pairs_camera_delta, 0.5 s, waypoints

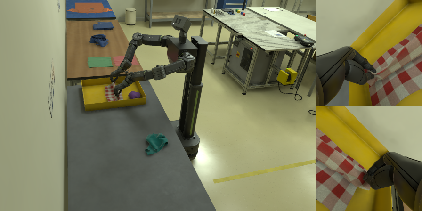R -400 -214 2343, -20 83 51, -94 -2 -35, 0, tips 16 40 101, 14 50 104, 4 40 104, -10 41 102, -24 42 92. L -336 -91 2166, -21 83 52, 94 2 35, 0, tips 9 -35 103, 18 -40 105, 1 -44 106, -10 -39 102, -23 -40 92. Base. Camera 1236, 6 -83 -56

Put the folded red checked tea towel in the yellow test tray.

R: position x=+42 y=+37 z=+13 rotation rx=-2.5 ry=-6.5 rz=+8.6 thumb thumb_x=+2 thumb_y=+24 thumb_z=-15 index index_x=+3 index_y=-17 index_z=-7 middle middle_x=+1 middle_y=-9 middle_z=-5 ring ring_x=+0 ring_y=+1 ring_z=+0 little little_x=+0 little_y=+2 little_z=+0 | L: position x=+31 y=+40 z=+9 rotation rx=-3.5 ry=-6.3 rz=+8.7 thumb thumb_x=+8 thumb_y=-31 thumb_z=-18 index index_x=-4 index_y=+21 index_z=-12 middle middle_x=+3 middle_y=+12 middle_z=-7 ring ring_x=+0 ring_y=+0 ring_z=+0 little little_x=+0 little_y=+0 little_z=+0 | base forward=+0 left=+0 turn_left=+0.0
